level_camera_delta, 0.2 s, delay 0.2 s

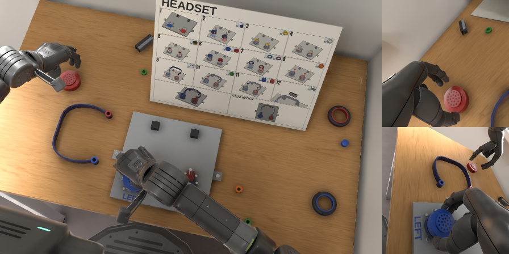R -126 1040 264, -1 100 -2, -71 0 70, 50, tips 14 14 124, 24 79 125, 7 80 125, -9 40 59, -21 39 54. L -318 1035 545, 0 100 0, -46 0 -89, 61, tips 15 -9 125, 24 -85 126, 6 -84 126, -10 -40 66, -21 -39 60. Base. Camera 1083, 1 93 36, 100 -1 0

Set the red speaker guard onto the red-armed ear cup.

R499500500501552499485t503515498i499493499m500492498r499501498l500501499 L500500500500500500501t500500500i500500500m500500500r500500500l500500500
